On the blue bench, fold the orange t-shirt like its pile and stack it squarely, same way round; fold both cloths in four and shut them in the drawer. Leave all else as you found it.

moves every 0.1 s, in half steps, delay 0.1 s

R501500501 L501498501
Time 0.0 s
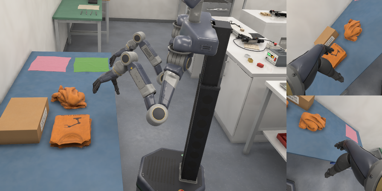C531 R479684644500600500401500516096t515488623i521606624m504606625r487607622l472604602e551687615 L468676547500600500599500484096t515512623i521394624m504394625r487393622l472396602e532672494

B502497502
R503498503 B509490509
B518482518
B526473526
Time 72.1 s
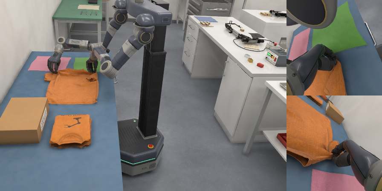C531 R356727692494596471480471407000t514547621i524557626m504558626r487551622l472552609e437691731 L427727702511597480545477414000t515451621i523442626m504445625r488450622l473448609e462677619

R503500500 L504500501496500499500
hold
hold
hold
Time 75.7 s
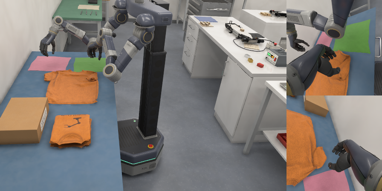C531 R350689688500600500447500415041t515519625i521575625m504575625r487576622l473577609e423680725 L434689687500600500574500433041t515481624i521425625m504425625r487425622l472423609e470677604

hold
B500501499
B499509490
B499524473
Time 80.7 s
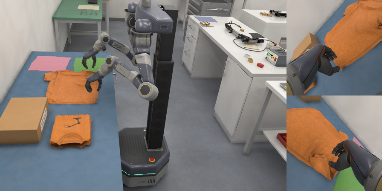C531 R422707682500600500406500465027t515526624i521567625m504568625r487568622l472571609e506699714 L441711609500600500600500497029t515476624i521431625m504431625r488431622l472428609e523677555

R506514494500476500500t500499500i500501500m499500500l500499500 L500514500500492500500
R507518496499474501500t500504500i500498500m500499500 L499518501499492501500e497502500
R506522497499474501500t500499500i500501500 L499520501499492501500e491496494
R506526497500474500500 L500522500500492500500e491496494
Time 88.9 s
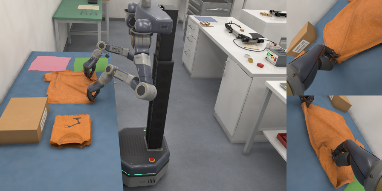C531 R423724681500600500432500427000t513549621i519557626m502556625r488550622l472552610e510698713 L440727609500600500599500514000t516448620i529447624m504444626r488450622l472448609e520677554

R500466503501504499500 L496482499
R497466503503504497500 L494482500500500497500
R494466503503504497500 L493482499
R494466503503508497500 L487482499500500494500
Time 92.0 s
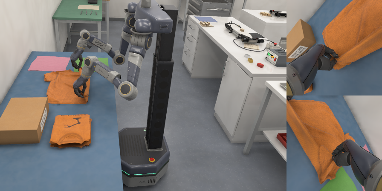C531 R402710682523596515421528446000t513549620i519557626m502556626r488550622l472552610e470696707 L423719606527596503595473514000t516448620i529447624m504444626r488450622l472448609e494680560

R466524498507506490500 L479510496503500489500
R469530498507506490500 L480514498503500489500
R472534498507506490500i500476489 L482516499501500487500
R476534499506506491500 L483516497501500487500
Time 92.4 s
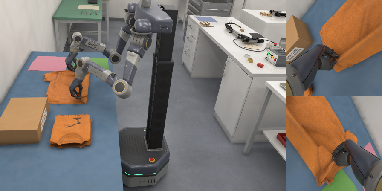C531 R395716681532593519421538451000t514549620i520557626m502556626r488550622l472552610e463693706 L418722605537593505592463513000t516448620i529447624m504444626r488450622l472448609e486678560

R482530499506506494500 L489514497503500491500
R489522500504504496500t506528482 L493510499501500496500
R496512501 L497506500
R500502500500500500500
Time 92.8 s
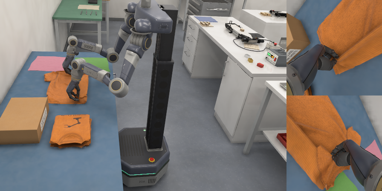C531 R391722681537591521421542455000t515550620i523556626m502555626r488550622l472552610e461691705 L416725605541591506590458513000t516448620i529447624m504444626r488450622l472448609e483678561

L501500501500500500500
R501498501
hold
hold
L503498500
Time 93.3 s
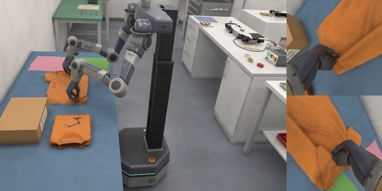C531 R391722681537591521421542455000t515551620i523556626m502555626r488550622l472552610e460691705 L416725605541591506590458512000t516448620i529447624m504444626r488450622l472448609e483678561

hold
hold
hold
hold
hold
hold
hold
hold
hold
hold
hold
hold
hold
hold
hold
hold
hold
hold
hold
hold
hold
Rr500499500
hold
hold
hold
hold
hold
hold
Rl500499500
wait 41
R500502503501506499500 L501500501500500497500
R497506506500512497500 L500502500
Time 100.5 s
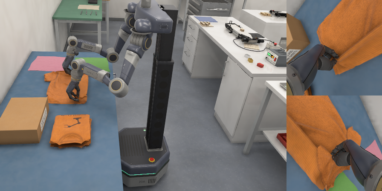C531 R391722681537590521421543457000t515551620i523556626m502555626r488549622l472551610e460691705 L416725605542590506590457513000t516448620i529447624m504444626r488450622l472448609e483678561

R493508510501518496500 L499502499500500494500
R490510513503524494500 L500504500501500493500
R489512514503526491500 L501504499501500493500
R490512513503524494500 L500504497501500493500
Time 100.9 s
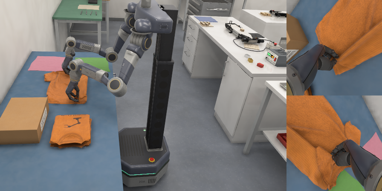C531 R389724683545588515417548471000t515551620i523556626m502555626r488549622l472551610e458690704 L416726604547588506587453512000t516448620i529447624m504444626r488450622l472448609e481677562

R492508511503520497500 L499504499501500493500
R496506507503514497500
R499502504 L503500500
R500498503500502500500
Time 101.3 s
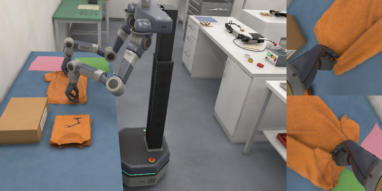C531 R388726684549587512416550481000t515551620i523556626m502555626r488549622l472551610e457689704 L416727604550587507586450512000t516448620i529447624m504444626r488450622l472448609e480676562

hold
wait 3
Rt505523486i497480490m503489494r500501500l500501500 L500498500t503479487i491515493m500511494r500499500l500499500
R500498500t502507497i497489496m502495497r500505500l500505500 Lt501495497i492508497m500505497r500495500l500495500
Rt501489503i499500499m502503499r500511500l500510500 L497496500t500512503i493497500m500499499r500492500l500493500
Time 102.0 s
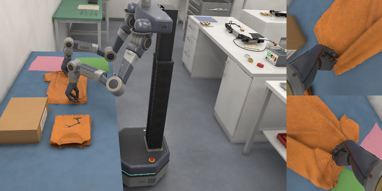C531 R388726685549587511416550481000t514551620i520557626m503555626r488549622l472551610e456689704 L415727604549587507586450512000t515448619i526446625m503444625r488449622l472447609e480676562

R499496501t501484505i501501500m501502499r500508500l500508500 L497496500499500499500t501518505i496496500m501498500r500492500
R499496501t502478505i500505499m501506498r500509500l500508500 L499496499t503524505i497492500m501495499r500492500l500492500
R499496501t501483503i500503499m500504499r500504500 L499496499t503518503m501496499r500495500
R500496500i500506500m500506500r500506500l500507500 L499496501t501509501i500493500m500494500r500494500l500493500
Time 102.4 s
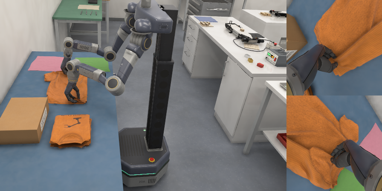C531 R387725685549587511416550481012t515534625i521560625m504560625r488560622l472562610e456688704 L415726604550586506585450512013t515467624i521439625m504439625r488440622l472439609e478676562

R499496499t500497499r500504500 L499498501t500502500i500497500
R500498500t499501499 L500498500t499499500
hold
L501498501
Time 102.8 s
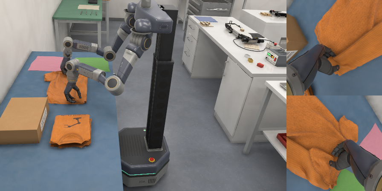C531 R387725684549587511416550481021t515529624i521565626m504565625r488565622l472567610e455688704 L414726604550586506585450512022t515472625i521435625m504435625r488435622l472433609e478675562

Lt500499500
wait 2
R499488501497500506500t500499500i500501500m500501500r500502500l500501500 L499486501500502506500t500501500i500499500m500499500r500498500l501498500
R494474500496500510500t500496500i500504500m500504500r500504500l500504500 L493472502500504511500t500504500i500496500m500496500r500496500l501495500
R489460500495500517500r500504500 L484456502499506518500r500496500
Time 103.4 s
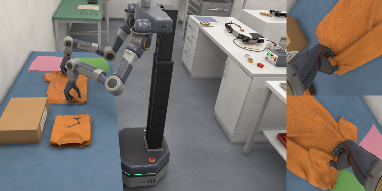C531 R386722684545589510414546480023t515528624i521566626m504566625r487567622l472569610e456688704 L413723604546588506588453511023t515472624i521434625m504434625r488433622l473431609e478675562

R486448500495500523500 L476446502498508526500l500497500
R483446500495500526500 L466444501499508527500
R477448500493500527500 L458446498501508528500e493482487
R476452502493500527500 L449450498501510528500
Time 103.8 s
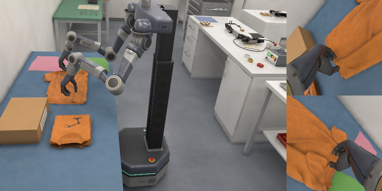C531 R381711684527596506406528478029t515525624i521569626m504569625r487569622l472571610e457689704 L404711604528596503596472505029t515475624i521431625m504431625r488431622l473429609e478672559

R476454502493500527500 L443452498498510528500
R475456500493500527500 L433456497498508528500
R475458500493500527500 L429460496499508527500
R479468499496498521500 L441470498500508523500e480484500
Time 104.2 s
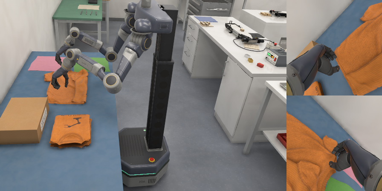C531 R374702684507600501403507478029t515525624i521569626m504569625r487569622l472571610e459690705 L389702602507600500600493499029t515475624i521431625m504431625r488431622l473428609e474669559

R486480500497500514500 L458480498502504516500
R493490502 L479490499500502508500
hold
hold
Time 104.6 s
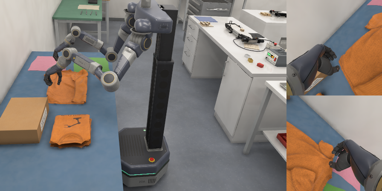C531 R371699684501600500403500478029t515525624i521569626m504569625r487569622l472571610e459690705 L382699602500600500600500496029t515475624i521431625m504431625r488431622l473428609e472667558

R503498500
L503498500
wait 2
R501498499
L504498501
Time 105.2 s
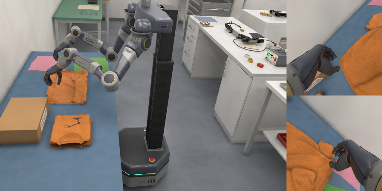C531 R371699684501600500403501478029t515525624i521569626m504569625r487569622l472571610e459690705 L382699602500600500600500496029t515475624i521431625m504431625r488431622l473428609e473667558

hold
hold
L501498501
R496500501 L497498500
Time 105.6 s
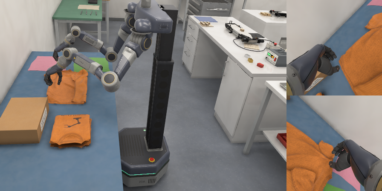C531 R371699683501600500403501478029t515525624i521569626m504569625r487569622l472571610e459690705 L383699602500600500600500496029t515475624i521431625m504431625r488431622l473428609e473668558

R482502502 L492500500
R465504499499502501500 L483504500500498500500
R448508497 L474508498
R436516497501504501500 L469514498
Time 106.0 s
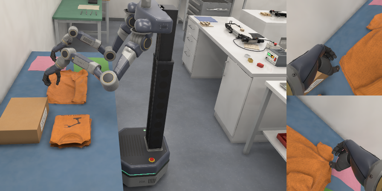C531 R363700683500600499402500478029t515525624i521569626m504569625r487569622l472571610e454687704 L379700602500600500600500497029t515475624i521431625m504431625r488431622l473428609e470667560

R432522498501506501500 L466522498500498500500
R436526497500506503500 L470528499
R445530497500506503500 L474532498
R456534497t500501500i500499500m500499500r500499500l500499500 L482536499499498501500
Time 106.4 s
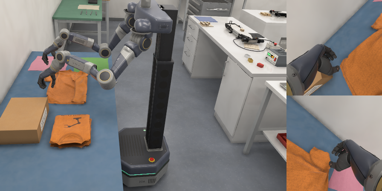C531 R349707682500600500402500483029t515525624i521569626m504569625r487569622l472571610e446681703 L371706601501600501600499498029t515475624i521431625m504431625r488431622l473428609e466667563

R465538496500504503500 L486538500499496501500
R476542499499506501500 L490540499e495504511
R484546499 L494544500500496500500e497508511
R490548499 L499550501500494500500e500514514
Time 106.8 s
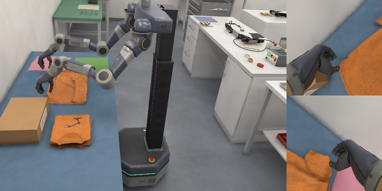C531 R342716681500600499401500485027t515526624i521568626m504568625r487568622l472570610e443678702 L368716601501600500600499501029t515475624i521431625m504431625r488431622l473428609e465668566

R494550500501500501500 L500554500501494501500e502516516
R499544501 L500546500501494501500
R501534501 L501536501
R503520500 L504520501499498501500
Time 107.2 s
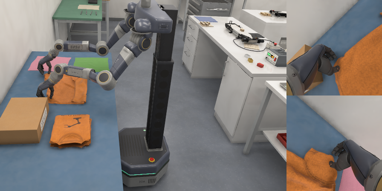C531 R341726681500600500401500485027t515526624i521568626m504568625r487568622l472570610e443678702 L368727601501600501600499505029t515475624i521431625m504431625r488431622l473428609e466672569

R503506500 L504506501
hold
hold
hold
R501500501
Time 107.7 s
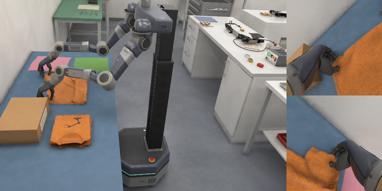C531 R341727681500600500401500485027t515526624i521568626m504568625r487568622l472570610e443678702 L368728601500600500600500505029t515475624i521431625m504431625r488431622l473428609e467672569

L503502500
R501500501 L503504500
L503504500
R503500500 L501504501
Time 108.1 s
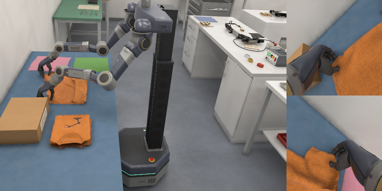C531 R341728681500600500401500485027t515526624i521568626m504568625r488568622l472570610e443678702 L368728601500600500600500505028t515475624i521431625m504431625r488431622l473428609e467672569

R503502500 L501506501
Rt500502500i500498500m500498500r500498500l501498500 Lt500498500i500502500m500502500r500502500l500503500
R501502501t501506499i500496499m500499500r500494500l501494500 L503504500t501491498i500503499r500505500l500505500
R500504500t500502500i500498500m500498500r500498500l500498500 Lt502481495i500508498m500504498
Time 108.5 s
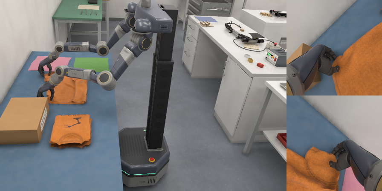C531 R341728681500600500401500485024t515528624i521566625m504567625r487566622l473568610e443678702 L368728601500600500600500505026t515473624i521433625m504432625r488433622l473431609e466672569

R500504500t501505499i500496499r500495500l500495500 Lt502475492i500511497m501506498r500504500l500503500
R503504500t501511497i500494498m500496499r500496500 Lt501483494i500508498l500502500
Rt501513496i500492498m500496499l500496500 L501502501t500495499i500503500m500503500r500502500l500502500
Rt500508498i500496499m500497499 L501502501t500503502i500501501r500503500l500503500
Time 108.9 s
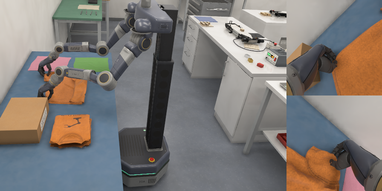C531 R341729681500600500401500485009t516537622i521560624m504563624r487561622l472563610e443678702 L368729601500600500600500505001t516455619i521439623m504438623r488437622l473434609e467673569

Rt500500501i500500501m500499500r500498500l500498500 L501502501t500506503i500500501m500500501l500503500
R501502501t500496502l500498500 L503504500t499506503i500499501m500500501r500503500l500503500
Rt500495502i500501501r500498500 L503506500t499507503r500503500l500503500
R503504500r500498500l500498500 Lt499508503i500498501
hold
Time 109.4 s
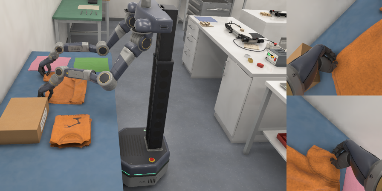C531 R341729681499600500401499485009t516537622i521560625m504563624r488558622l472560610e443678702 L368729601499600500600501505004t516458621i521439625m504438625r488441622l472439609e467673570

R504506501t499495501l500498500 Lt499508503r500501500l500501500
Ri500501500r500499500 L503506500
Rt499495502m500500501
Rr500501500l500502500 Lt499508502i500499500r500499500l500499500
Rm500499501r500505500l500505500 Lm500499500r500497500l500497500
R504506501t500503499i500497499m500498499r500500499l500500499 L504506501t499510503i500501500m500501501r500496500l500496500
Rt501512496i500492498m500495498r500498500 Lt499507503i500503500m500503501r500499500l500499500
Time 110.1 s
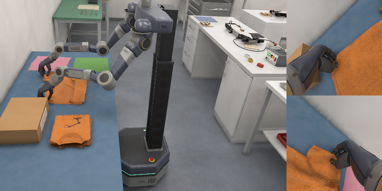C531 R341729681499600500401499485010t515536623i521561625m504562626r488560622l472562610e443678702 L368729601500600500600500505008t516460622i521437625m504437625r488440622l472438609e466673570

R504504501t502522491i499486496m500493497l500497500 Lt500501501m500501500r500502500l500502500
Rt503525489i499486495m500493497 Lt502485495i500510497m500505498r500504500l500504500
Rt503521490m500494498r500498500l500498500 Lt503475488i499515494m500508496r500504500l500504500
Rt504524488i499484494m501493498 L503504500t503475488i499514494
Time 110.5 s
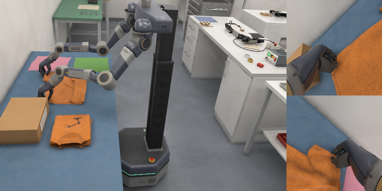C531 R341729681499600500401499485000t515543621i520557624m504558624r488557622l472559609e443678702 L368729601500600500600500505000t516457621i521442624m504441624r488442622l472440609e466673570

R501504501t504525487r500498500l501497500 L503504500t504475487i499516493m500507497r500502500l500502500
Rt504524488r500498500
Rt504522489r500498500l500498500 Lt504478488i500516494r500502500l500502500
Rt504525488i501482493m500492497r500498500l500498500 Lt504475486i500519493m501507498
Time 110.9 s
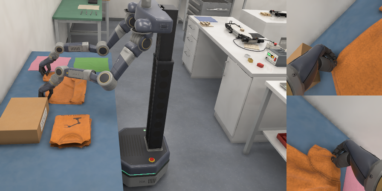C531 R341729681499600500401499485000t515543622i519558625m504557624r487554622l473556609e443678702 L368729601500600500600500505000t515455621i520441625m503444623r488444622l472442609e467673570

Rt505530483i500479491m500490496 Lt505472483i500521491m501508497
Rt505531482i499478490r500499500 Lt505471483i499522491r500501500l501501500
Rt505530482m501490495r500498500l500499500 Lt505470482m501508496r500501500
R503504500i491482492l500498500 Ll500501500
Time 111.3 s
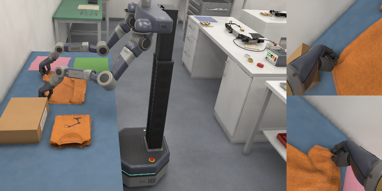C531 R341729681499600500401499485000t515547621i527555625m504556624r487552622l472554609e443678702 L368729600500600500600500505000t516450619i529446624m504444624r488446622l473444609e467673570

Rt505528483i493481491 Lt504475484i491516493m501509496r500502500l500502500
Rm501489495 L503504503
Rt505528483r500499500 Lm500510496
Ri497478490 Lt505475485i493518492
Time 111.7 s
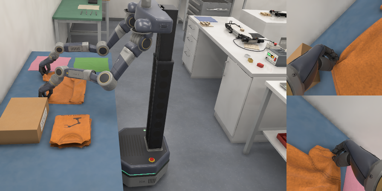C531 R341729681499600500401499485000t512549620i521556625m503558625r487551622l472552609e443678702 L368729601500600501600500505000t515449619i526445625m504444624r488448622l473446609e467673570

hold
Li493519491r500501500l500501500
Ri498477489 Lt505474484m501511495
R503494503500500500500 L503500500
R506480503m501487494 L504494499499500501500
R511462503500502503500l500499500 L507486498499500504500
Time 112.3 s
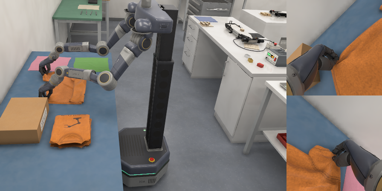C531 R341728681499600500401499485000t513549620i523556625m504558625r487550622l472552609e444679702 L368729601500600500600500505000t515448620i526445625m504444625r488449622l472447609e467673569

R517448503500502506500t507528483 L510476498499500504500
R521446504499500507500 L513474501499500504500
R524450504497500506500 L513478501500500506500
R527458507499500504500 L513482501499500507500
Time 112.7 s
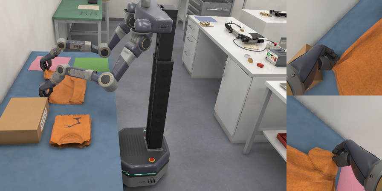C531 R344718682495600499401495486000t512549620i523556626m503558625r487550622l472552609e448683703 L370724600496600500600504505000t515448620i526445625m504444625r488449622l472447609e470674567

R531462505499500507500 L514484503500500508500
R538464506499500510500 L517484503500500508500
R545466508500500508500 L521484501499500510500
R550468509499500507500 L524486501499500510500
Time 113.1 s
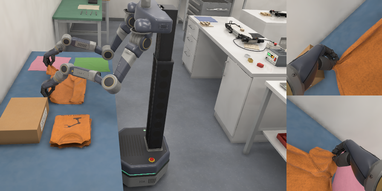C531 R352709683489599499402489486000t512549620i523556626m503558626r487550622l472551609e456688704 L373721601490599499599510505000t515448620i526445625m504444625r488449622l472447609e476677566

R550472509499500507500 L523488502500500508500
R541482509499500507500 L517492503500500506500
R531490505 L513494501499500504500
R516494504 Le503500494
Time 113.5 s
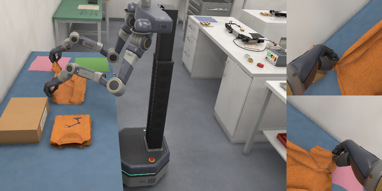C531 R361704685483599498402483487000t512549620i523556626m503558626r487550622l472551609e464693706 L377718601484599499599516505000t515448620i526445625m504444625r488449622l472447609e481680566

hold
R501500501 L501500501
hold
hold
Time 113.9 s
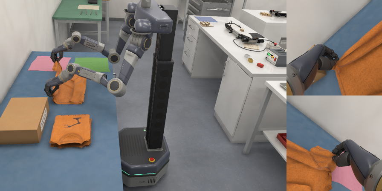C531 R362704685483599498402483487000t512549620i523556626m503558626r487550622l472551609e464693706 L377718601483599499598517505000t515448620i526445625m504444625r488449622l472447609e481680565

hold
L503498500
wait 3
R511498503500500503500 L504498501500500503500
R521498504499500504500 L510498501501500504500
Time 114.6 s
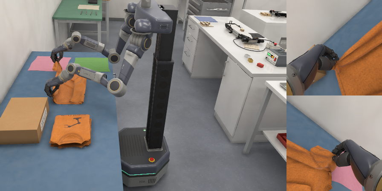C531 R362704685483599498402483487000t512549620i523556626m503558626r487550622l472551609e465693706 L377718601483599499598517505000t515448620i526445625m504444625r488449622l472447609e482680565

R534500505499500507500 L516498501500500506500
R544500509499500510500 L518496501499500510500
R548502510497500511500 L523498502499500513500
R551504510497500511500 L524498504499500513500
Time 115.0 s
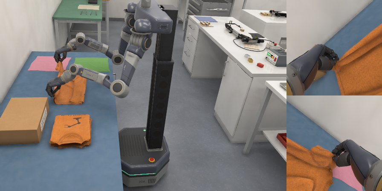C531 R370704686477597497404477487000t512549620i523556626m503558626r487550622l472551609e475697708 L380718601477597499597523505000t515448620i526445625m504444625r488449622l472447609e488684567

R550504509499500513500 L523498502500500511500
R547506509499500513500 L521500501500500511500
R545506508499500513500 L521502501499500513500
R543510508499500513500 L523502502499502513500
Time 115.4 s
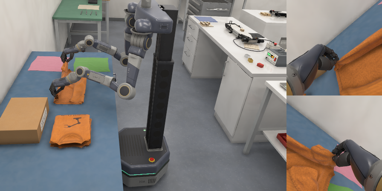C531 R380705688468595496406467487000t512549620i523556626m503558626r487550622l472551609e491700711 L384718601468595499595532505000t515448620i526445625m504444625r488449622l472447609e498690571

R540518508497500511500 L523506502499502513500
R537526508497500511500 L521510501499500513500e544516529
R535534506499500513500 L521514501500498511500e544516532
R534540508499500513500 L520516502500500511500
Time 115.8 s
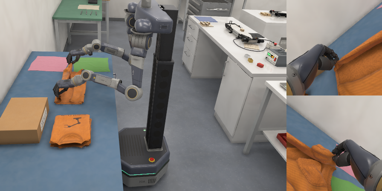C531 R388709690459591494410459488000t512549620i523556626m503558626r487550622l472551609e507699713 L389720602459591498591541504000t515448620i526445625m504444625r488449622l472447609e508694578

R531542505497500511500 L518518504500500511500
R526540505499500510500 L517516503499500510500
R518530504499500507500 L511512503499500507500
R511520503499500504500 L507510501500500506500
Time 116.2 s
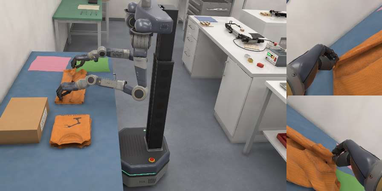C531 R394718691452587493414451488000t512549620i523556626m503558626r487550622l472551609e517696715 L392723602452588498587548504000t515448620i526445625m504444625r488449622l472447609e516696584

R507510501
hold
hold
hold
